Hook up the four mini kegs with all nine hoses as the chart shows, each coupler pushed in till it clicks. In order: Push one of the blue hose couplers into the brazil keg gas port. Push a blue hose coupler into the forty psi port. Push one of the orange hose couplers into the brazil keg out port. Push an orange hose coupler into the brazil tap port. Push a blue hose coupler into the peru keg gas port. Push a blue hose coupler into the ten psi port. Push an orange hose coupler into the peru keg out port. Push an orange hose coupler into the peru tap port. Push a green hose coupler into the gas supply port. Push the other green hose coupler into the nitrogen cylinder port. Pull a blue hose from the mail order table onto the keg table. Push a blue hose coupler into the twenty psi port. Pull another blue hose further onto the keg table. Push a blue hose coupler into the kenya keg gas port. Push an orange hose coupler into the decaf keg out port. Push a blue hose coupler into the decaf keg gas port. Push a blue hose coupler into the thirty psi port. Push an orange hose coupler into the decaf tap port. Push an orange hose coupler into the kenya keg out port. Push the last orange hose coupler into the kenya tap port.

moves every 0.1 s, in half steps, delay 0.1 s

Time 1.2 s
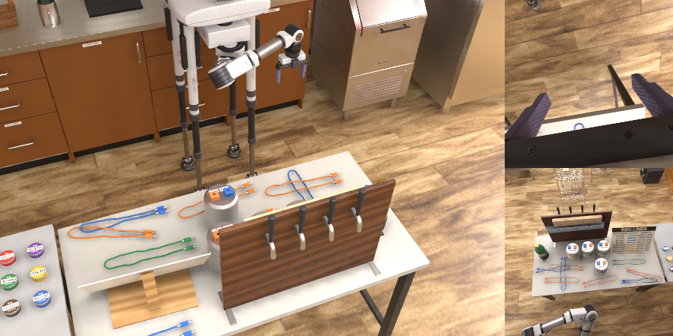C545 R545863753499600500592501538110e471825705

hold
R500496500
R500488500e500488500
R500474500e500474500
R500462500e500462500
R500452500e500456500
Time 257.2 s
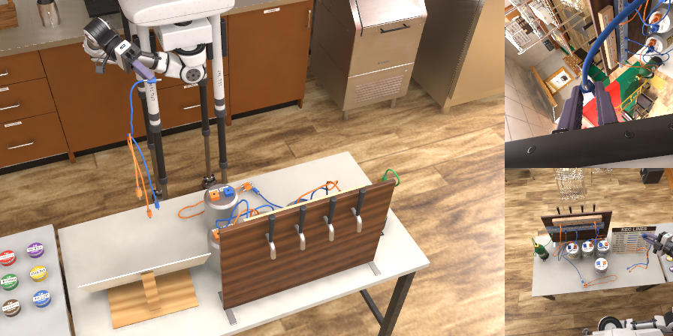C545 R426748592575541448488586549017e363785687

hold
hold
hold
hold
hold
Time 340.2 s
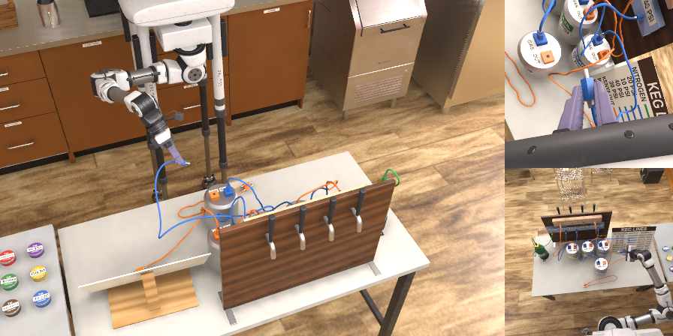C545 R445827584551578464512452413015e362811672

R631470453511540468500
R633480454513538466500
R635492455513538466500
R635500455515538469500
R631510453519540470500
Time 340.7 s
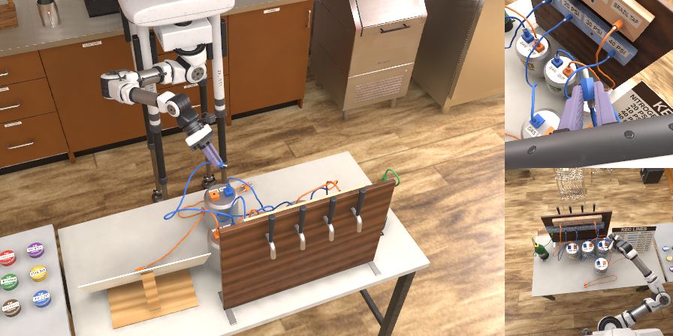C545 R482819571556566450462467414015e381799652

R627522454523544471500
R616548455525550478500
R601574458527556485500
R573604462528560495500
R547624465528560504500
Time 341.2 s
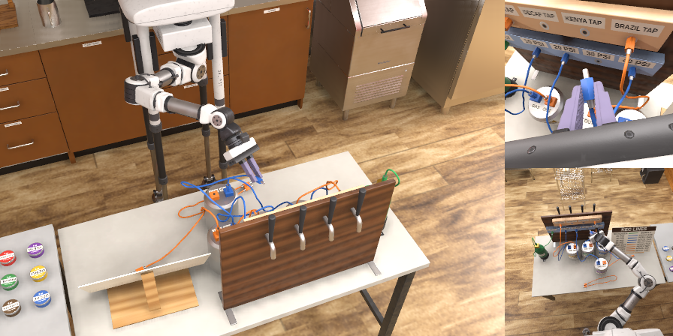C545 R511830559546567442424495435015e409795637

R529628462521550508500
R524616459514536508500
R519588453507520506500
R516560450
R514538448
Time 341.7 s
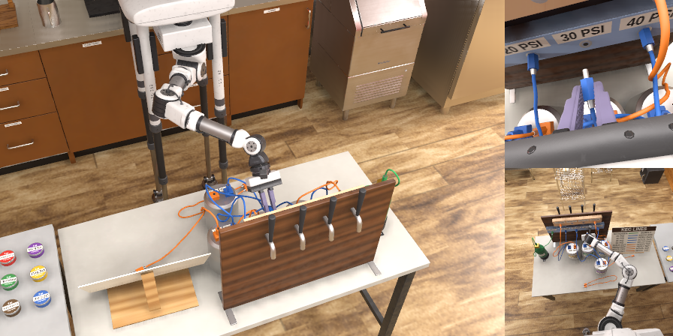C545 R519857549523577441407499462015e430804629

R516528450
R511518468
hold
hold
hold
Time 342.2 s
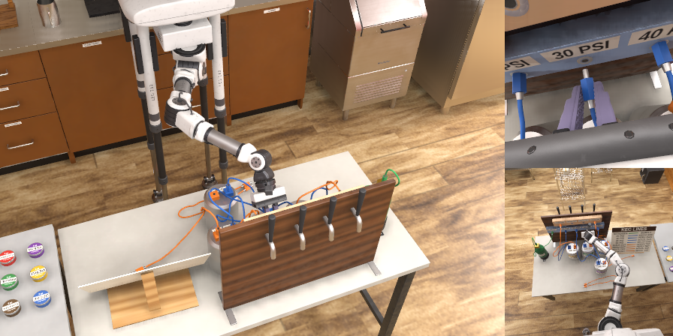C545 R522861541523577441407499462015e436809628

hold
R501504496500502500500
R502504492500504500500
R503504488
R504502487
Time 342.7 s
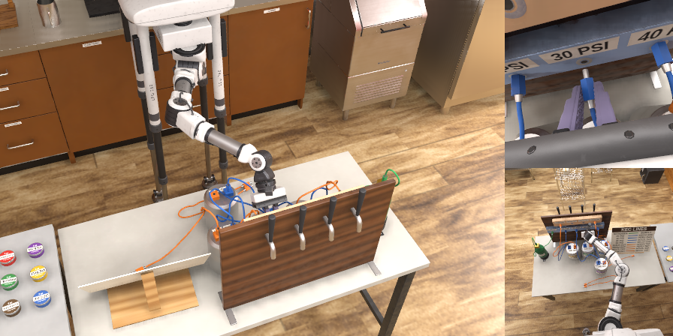C545 R522862539522577440407498464015e437809628

R504500487
R505498489
R504500493
R502500492
R502500492
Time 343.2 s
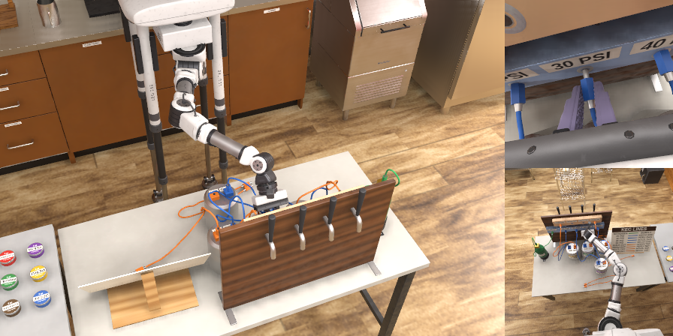C545 R523862537522577440407498464015e440810628

R503502490
hold
hold
hold
R505504491497500497500
R507506483
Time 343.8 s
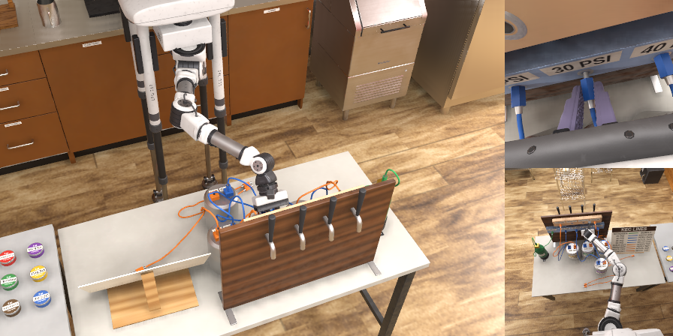C545 R524862536522577440407498464015e441811628

R508506479496500499500
R508506479
R509508474496500499500
R509508474
R508508477495500496500
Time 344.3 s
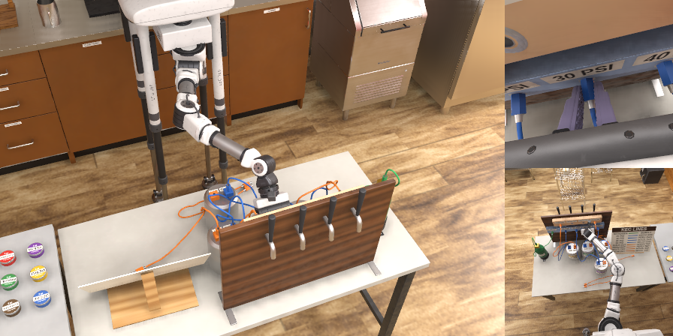C545 R525862534522577440407498464015e443812628

hold
hold
hold
R506506485496500499500
R503504490498500499500
R501504496500500500500
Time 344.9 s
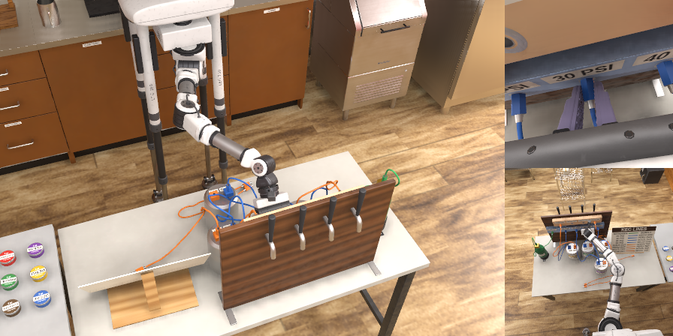C545 R525862534522577440407499464015e443812628

R501502498502500501500
R500502500
hold
hold
R500502500500500500521
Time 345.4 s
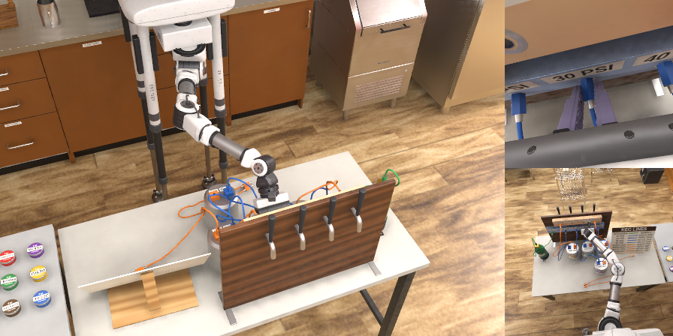C545 R525862534522577440407499463015e443812628

hold
hold
hold
hold
hold
R492466521
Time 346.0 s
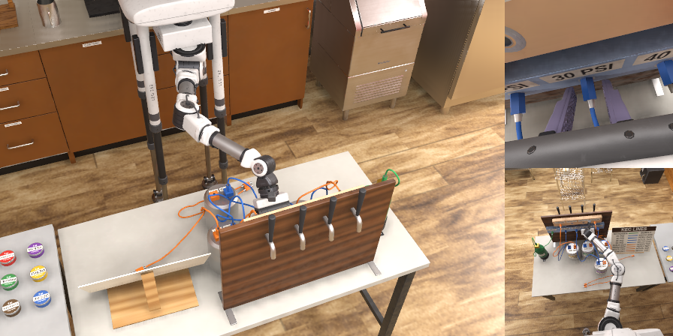C545 R525862534522577440407499463036e443812628

R484430543
R469400558501500498500
R462392562
R456384554504498493500
R450382544508496486500
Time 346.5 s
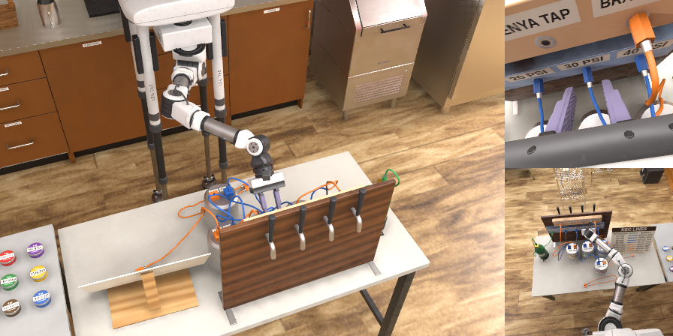C545 R518841546523577440407500463036e428797632

R426394527507500481500
R404416511507506481500
R384444493505514483500
R370468481504518485500
R364486473504522487500
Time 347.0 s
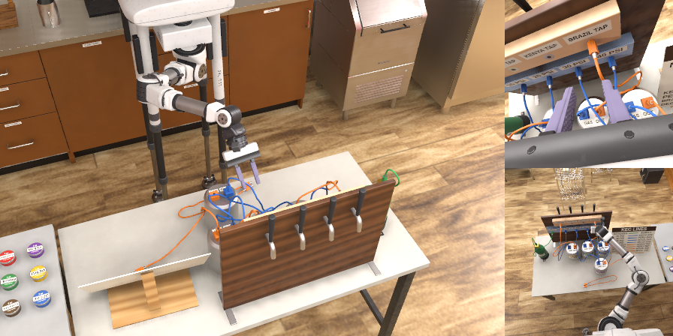C545 R499820550532575443407515467036e410791638

R362494468502522486500
R364502466502522486500
R365508464500524485500
R365512464499524487500
R364520466501524488500
